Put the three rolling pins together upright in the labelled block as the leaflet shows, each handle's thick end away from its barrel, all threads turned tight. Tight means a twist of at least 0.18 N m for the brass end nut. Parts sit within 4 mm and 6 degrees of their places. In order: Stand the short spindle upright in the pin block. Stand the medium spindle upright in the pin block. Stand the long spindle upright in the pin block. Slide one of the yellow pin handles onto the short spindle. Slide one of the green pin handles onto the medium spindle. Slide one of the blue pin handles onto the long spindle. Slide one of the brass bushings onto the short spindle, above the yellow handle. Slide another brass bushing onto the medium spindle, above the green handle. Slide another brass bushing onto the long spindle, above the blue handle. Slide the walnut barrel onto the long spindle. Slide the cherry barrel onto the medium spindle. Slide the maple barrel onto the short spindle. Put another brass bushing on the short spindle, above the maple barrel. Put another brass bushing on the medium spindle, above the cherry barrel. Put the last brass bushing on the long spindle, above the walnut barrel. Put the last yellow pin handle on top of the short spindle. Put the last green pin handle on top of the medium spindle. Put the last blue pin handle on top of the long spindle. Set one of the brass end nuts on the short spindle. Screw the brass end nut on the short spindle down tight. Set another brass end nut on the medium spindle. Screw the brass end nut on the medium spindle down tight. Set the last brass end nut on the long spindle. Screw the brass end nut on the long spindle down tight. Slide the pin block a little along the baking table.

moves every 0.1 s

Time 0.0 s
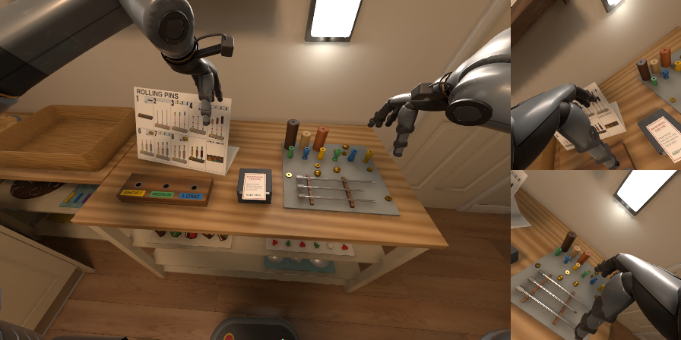C546 R583569345500600500503500600096t517487622i529606624m506607625r482607621e624526239 L473558358499600500497500400096t517513622i529394623m506393625r482393621e397533292 E501546

hold
Le501504502
Le501514505
Le503520508
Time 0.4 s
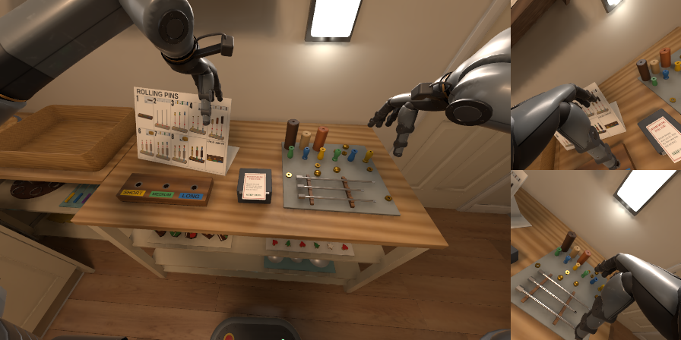C546 R583569345500600500503500600096t517487622i529606624m506607625r482607621e624526239 L473558358499600500497500400096t517513622i529394623m506393625r482393621e397536293 E501546

Le504520508
L499499498500500499500e502518505
L495494489499501496500e494511496
L489488478499502492500e483506484
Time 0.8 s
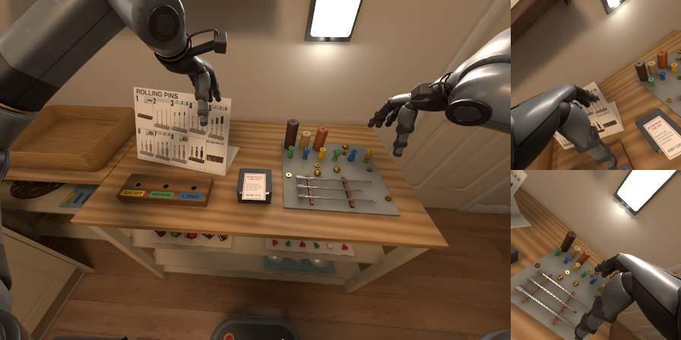C546 R583569345500600500503500600096t517487622i529606624m506607625r482607621e624526238 L472556355504600499496499400096t517513622i529394623m506393625r482393621e397543294 E501546

L483482468498502488500e473504472
L478477460497503485500
L476475456497503482500
L476476456497503482500
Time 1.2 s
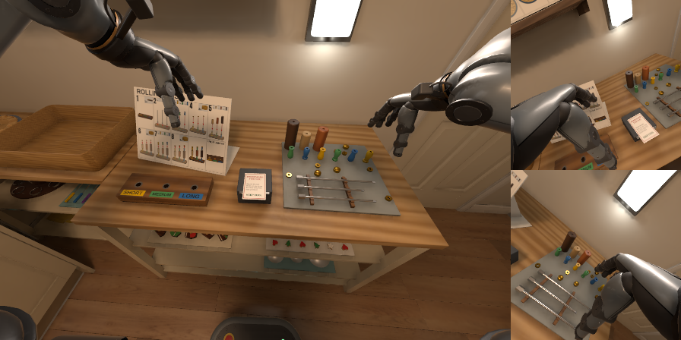C546 R583569345500600500503500600096t517487622i529606624m506607625r482607621e624526239 L463546337527596495492497400096t517513622i529394623m506393625r482393621e384544278 E501546

L478476457496503483500e476503449
L481477459496503484500e483512458
L481478459496504484500e489529473
L478477457496504483500
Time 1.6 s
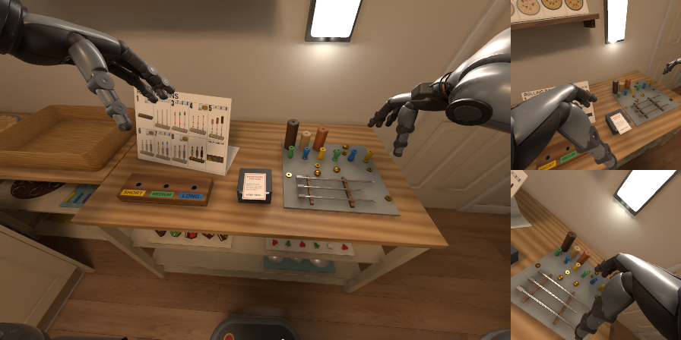C546 R583568345500600500503500600096t517487622i529606624m506607625r482607621e624526239 L455536319550586490486496401096t517513622i529394623m506393625r482393621e376551260 E501546

L475476456496504482500
L475476454496504482500
L477477454496504482500
L477477454496504482500
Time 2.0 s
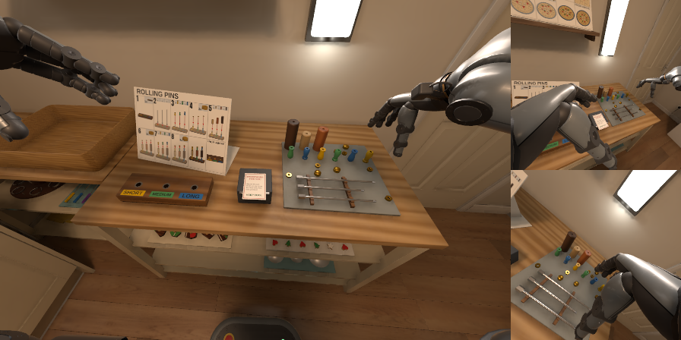C546 R583568345500600500503500600096t517487622i529606624m506607625r482607621e624526239 L446525299571569484481496402096t517513622i529394623m506393625r482393621e377570257 E501546

L477477456496505483500
L477476455496505482500
L477476455496504482500
L478477455496504482500e504512497
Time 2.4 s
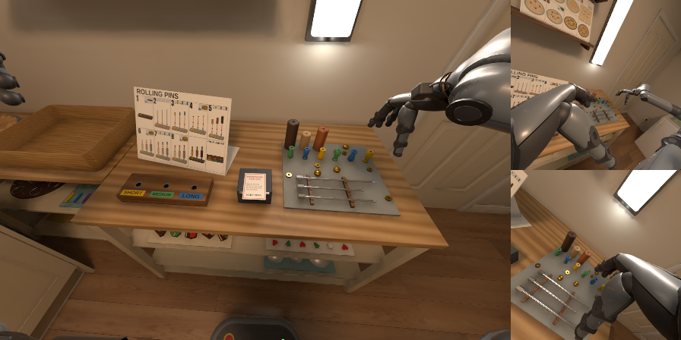C546 R583569345500600500503500600096t517487622i529606624m506607625r482607621e624526239 L436514279586546477475498403096t517513622i529394623m506393625r482393621e380579257 E501546

L479478457497505483500e503509497
L481480460497504484500e502507498
L485484469497503488500
L489489479498503491500
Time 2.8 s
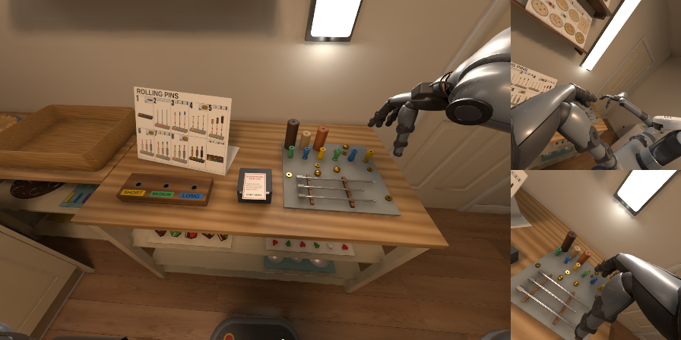C546 R583568345500600500503500600096t517487622i529606624m506607625r482607621e624526239 L429505264592527472471500404096t517513622i529394623m506393625r482393621e380581256 E501546

L494494489
hold
hold
hold
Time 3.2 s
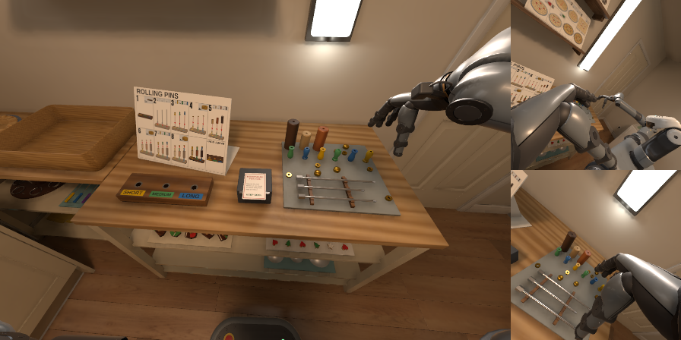C546 R583568345500600500503500600096t517487622i529606624m506607625r482607621e624526239 L428504262592525471470500405096t517513622i529394623m506393625r482393621e381582256 E501546

R500496500e500495500 L500496500e501497500
R500489500e500488500 L500489500e501490499
R500481500e500481500 L500481500e500482499
R500476499e500478500 L500476499e499477500
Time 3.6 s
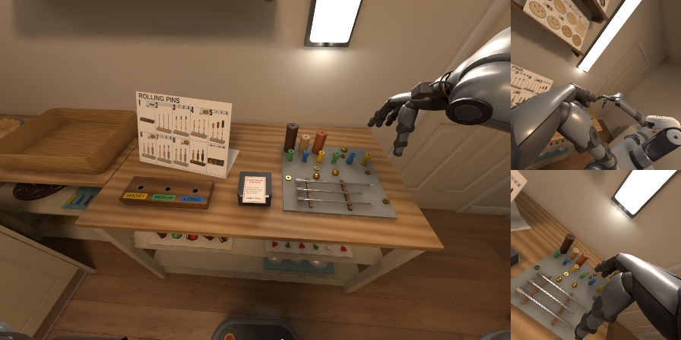C546 R583568345500600500503500600096t517487622i529606624m506607625r482607621e624528239 L428504262592525471470500405096t517513622i529394623m506393625r482393621e381583256 E501546

R500473499e500478500 L500473499e498474501
R500475500e500479500 L500475500e499476501
R500479500e500479500 L500478501e500479500
R500483500e500480500 L500482500e501483500
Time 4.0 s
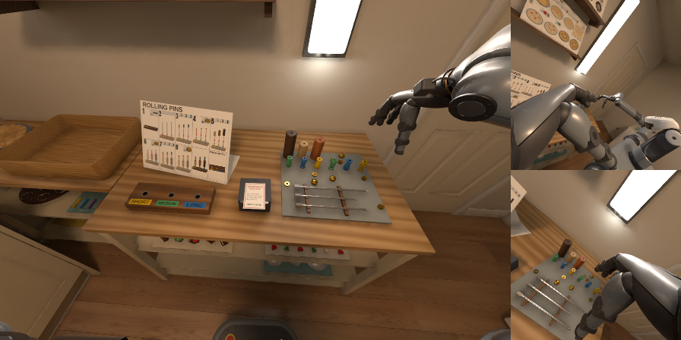C546 R583567345500600500503500600096t517487622i529606624m506607625r482607621e624527239 L428503262592525471470500405096t517513622i529394623m506393625r482393621e380581256 E501546

R500488500e500482499 L500488500e503489500
L500496500e502497498
Le501501499
hold
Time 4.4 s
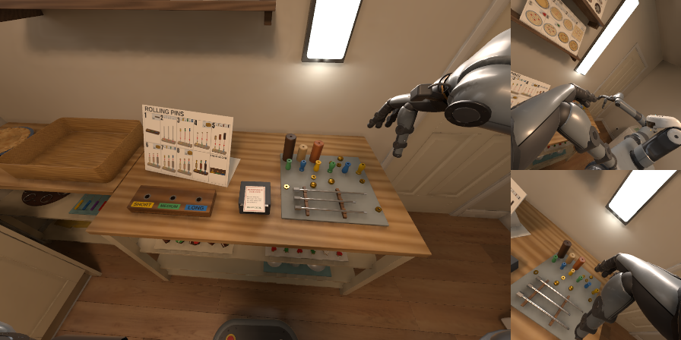C546 R583569345500600500503500600096t517487622i529606623m506607625r482607621e624526239 L428505262592524471470500405096t517513622i529394623m506393625r482393621e381582256 E501546

hold
hold
B500500501
B498500507
B495500517
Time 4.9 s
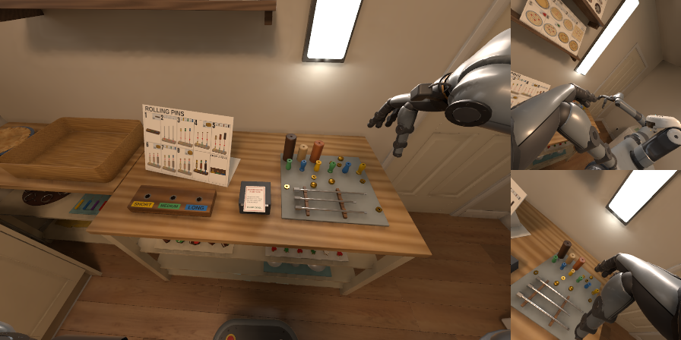C546 R583569345500600500503500600096t517487622i529606623m506607625r482607621e624526238 L428504262592525471470500405096t517513622i529394623m506393625r482393621e381582255 E501546

B493500529
R499499499 B491500539
R498499500 L498500498 B488499548
B486499555
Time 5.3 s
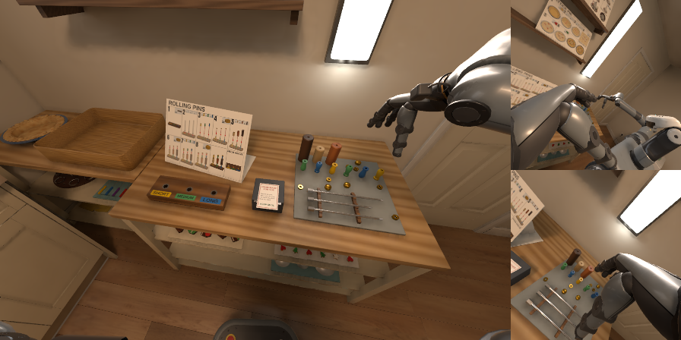C546 R583569345500600500503500600096t517487622i529606623m506607625r482607621e624527239 L428504262592525471470500405096t517513622i529394623m506393625r482393621e381582255 E501546

B484499561
B483499566
B481499572
B480499577
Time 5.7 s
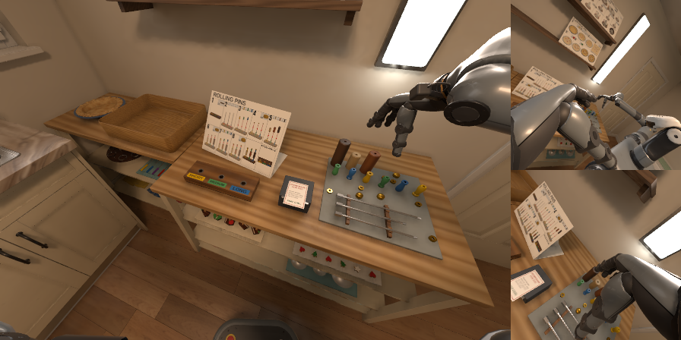C546 R583569345500600500503500600096t517487622i529606623m506607625r482607621e624527239 L428504262592525471470500405096t517513622i529394623m506393625r482393621e381582255 E501546

R499499499 L500500498 B480498579
B480498580
R500500500 B479498579
B479498577
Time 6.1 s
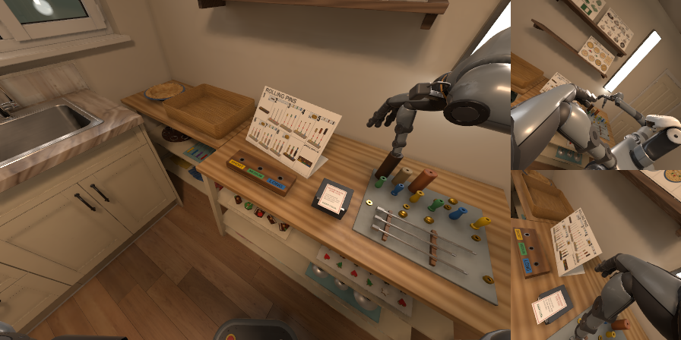C546 R583569345500600500503500600096t517487622i529606623m506607625r482607621e624527239 L428505262592524471470500405096t517513622i529394623m506393625r482393621e381582255 E501546

L501499499 B481498574
B482499570
B483499564
B484499559
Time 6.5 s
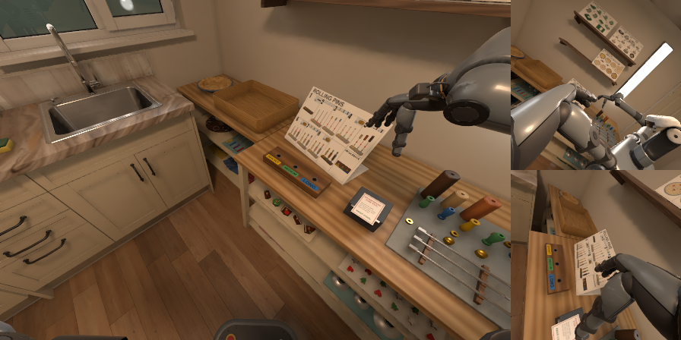C546 R583569345500600500503500600096t517487622i529606623m506607625r482607621e624527240 L428504262593524471470500405096t517513622i529394623m506393625r482393621e381582256 E501546

B487499553
R501500499 B489499543
B491499534
L501500502 B493499525
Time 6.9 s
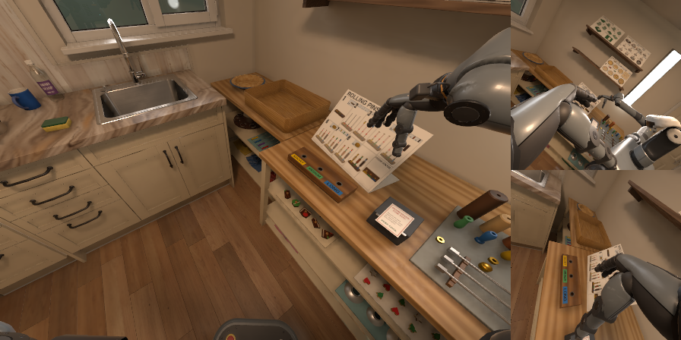C546 R583569345500600500503500600096t517487622i529606623m506607625r482607621e624527239 L428504262593525471470500405096t517513622i529394623m506393625r482393621e381582256 E501546

B496499515
R502500500 L501500502 B499499507
B500499511
L501500501 B500499522
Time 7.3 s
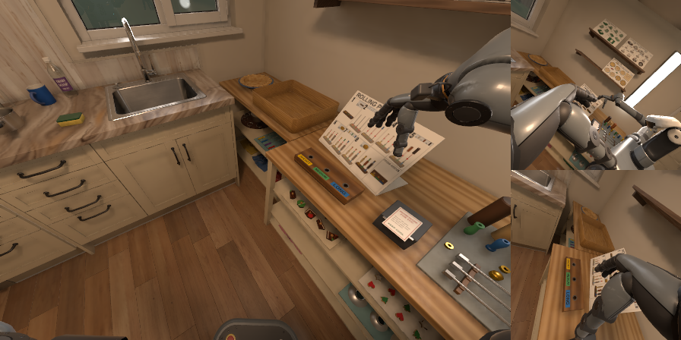C546 R583569345500600500503500600096t517487622i529606623m506607625r482607621e624526239 L428504262592525471470500405096t517513622i529394623m506393625r482393621e381582256 E501546

B500499527
B500499518
hold
hold
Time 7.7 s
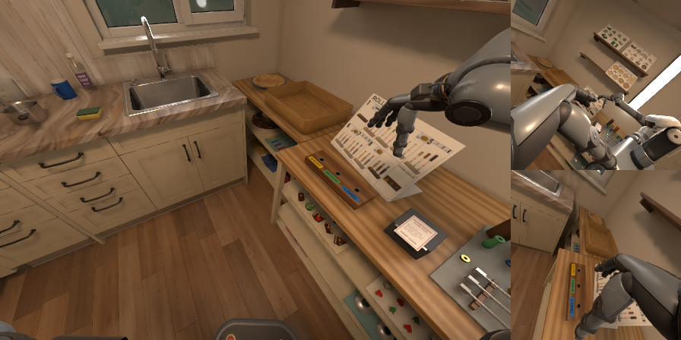C546 R584568345501600500503500600096t517487622i529606623m506607625r482607621e625526239 L428505262593524471470500405096t517513622i529394623m506393625r482393621e381582256 E501546

hold
hold
hold
hold
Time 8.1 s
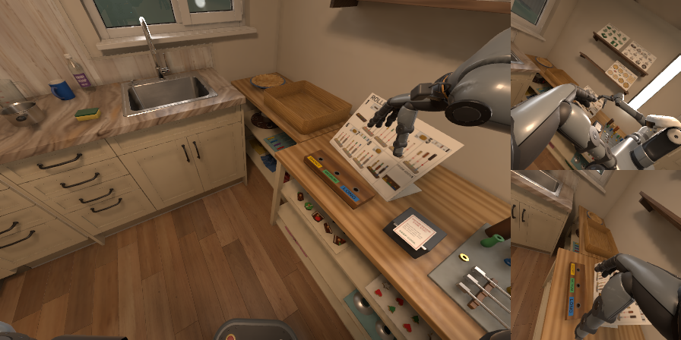C546 R583569345500600500503500600096t517487622i529606623m506607625r482607621e624526239 L428504262592525471470500405096t517513622i529394623m506393625r482393621e381582256 E501546

hold
hold
B500500500
E488498
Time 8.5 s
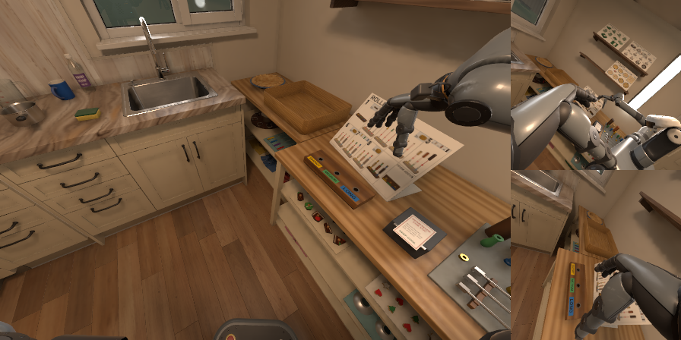C546 R583569345500600500503500600096t517487622i529606623m506607625r482607621e624526239 L428504262592525471470500405096t517513622i529394623m506393625r482393621e381582256 E501546

E463493
E430486
E399480
E374475
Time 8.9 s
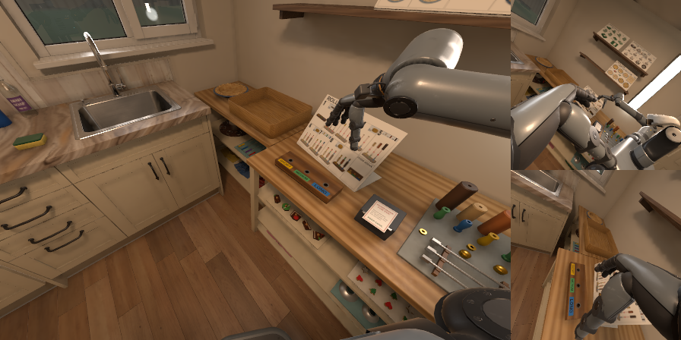C544 R553570361500600500479500598096t517487622i529606623m506607625r482607621e618527268 L423505243597525494494500400096t517513622i529394623m506393625r482393621e378583225 E487543

E360473
E359473
E371475
E394479
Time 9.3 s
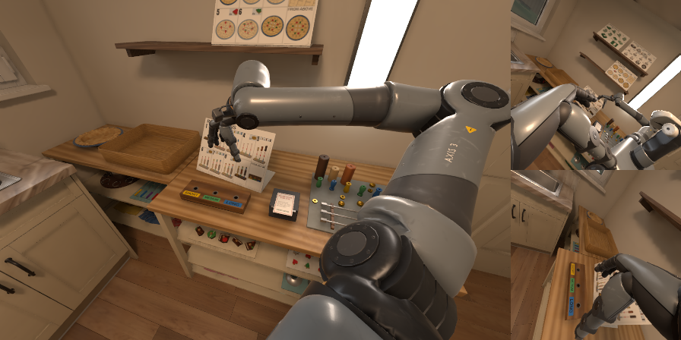C537 R469572366500600500427500569096t517487622i529606623m506607625r482607621e575530327 L429508195583525550552500414096t517513622i529394623m506393625r482393621e402586155 E453537

E426486
hold
hold
hold
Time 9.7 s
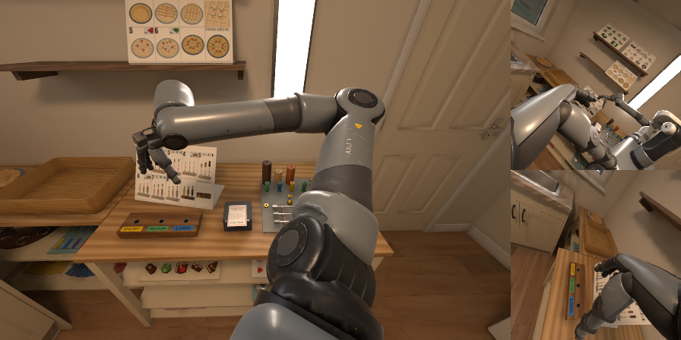C534 R436573354500600500412500548096t517487622i529606623m506607625r482607621e548531342 L439509178568525569572500430096t517513622i529394623m506393625r482393621e423587133 E438534

hold
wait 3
Rm500499500
Rm500488501r501494501
Rm500457489r503467498
